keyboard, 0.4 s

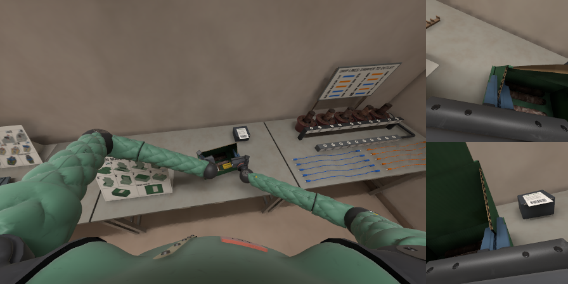R 150 811 590, -25 10 96, 97 4 25, 2. L -76 783 517, -28 58 77, 93 -4 36, 2. Base. Head 0 50. Camera 938, 0 77 64, 100 0 0

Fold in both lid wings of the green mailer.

R> f5 s2 i3 j1 x1 L> d1 f5 s4 i2 j1 x2
